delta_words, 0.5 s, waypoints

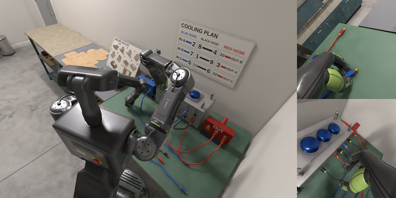R 85 645 782, -4 98 18, 82 14 -55, 30, tips 15 24 124, 24 69 125, 6 69 125, -10 41 66, -22 39 60. L -122 908 863, 2 100 9, 92 -6 39, 10, tips 15 -35 123, 23 -61 125, 6 -58 124, -10 -40 61, -21 -39 55. Base. Camera 922, 1 70 71, 100 -2 0

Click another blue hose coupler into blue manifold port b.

R right 0 close 1t500499500i500500500m500500500r500500500l500500500 L right 2 down 4 tipright 1 close 10t503474489i498517494m500513494r500499495l500498497
